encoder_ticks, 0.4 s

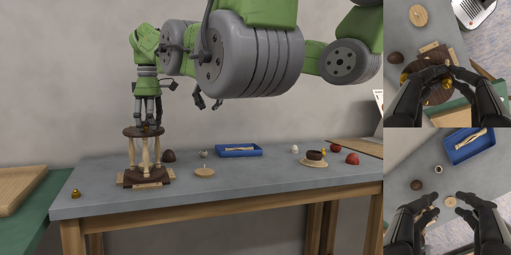R joints -2 15 74 23 122 146 -92, 592 -175 227, 0 1 -100, -82 -58 0, 32, tips 19 -24 146, 18 24 146, -18 24 146, -18 -23 146. L joints -12 1 86 20 51 -136 16, 548 97 188, 0 0 -100, -67 74 0, 0, tips 18 9 144, 18 -6 143, -18 -17 146, -18 17 146. Torso joints 820. Base. Camera -131 440 334, 79 -58 -20, -60 -80 -1
2021,2222,2891,2306,3432,3713,1006,32,19,-24,146,18,24,146,-18,24,146,-18,-23,146,1910,2060,3025,2277,2632,497,2225,0,18,9,144,18,-6,143,-18,-17,146,-18,17,146,820,0,0,2048

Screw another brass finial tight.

2021,2222,2892,2306,3432,3713,1006,32,19,-25,146,18,24,146,-18,23,146,-18,-23,146,1914,2051,3015,2308,2649,473,2082,6,18,13,145,18,-11,145,-18,-11,145,-18,13,144,820,0,0,2048
